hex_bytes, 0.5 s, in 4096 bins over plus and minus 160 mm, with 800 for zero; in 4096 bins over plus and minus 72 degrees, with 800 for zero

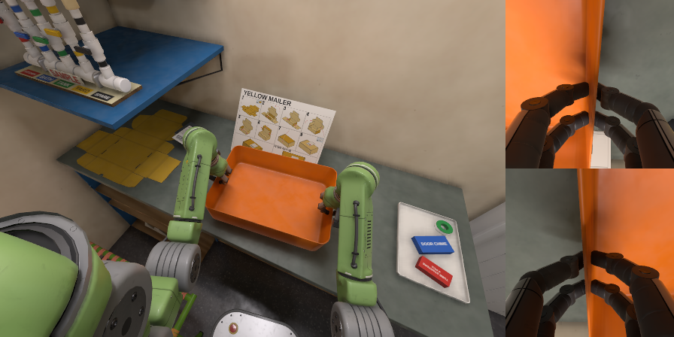R 267 637 359, 9 96 27, -95 0 32, 0, tips 18 -6 146, 18 7 146, -18 6 145, -18 -7 146. L -123 637 491, 9 96 27, -95 0 32, 0, tips 18 6 146, 18 -6 146, -18 -6 146, -18 7 146. Base. Head 14 50. Camera 1559, 0 77 64, 100 0 0

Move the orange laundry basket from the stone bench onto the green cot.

7395D77AC7E1801788FFF8008008008008008008008008008008008008B55E67397DF80678BFFB800800800800800800800800800800800800800800800800800
